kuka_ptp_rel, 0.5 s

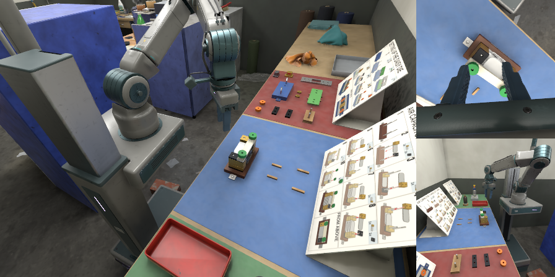R joints 11 56 -102 134 57 74 85, 95 -325 214, 0 -1 -100, 76 65 -1, 42. Torso joints 562. Base. Camera -372 -514 588, 67 35 -66, 42 -90 -5

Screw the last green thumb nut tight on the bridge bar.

PTP_REL {A1 -3.08, A2 -0.40, A3 -4.20, A4 2.23, A5 -2.34, A6 0.85, A7 -0.47}
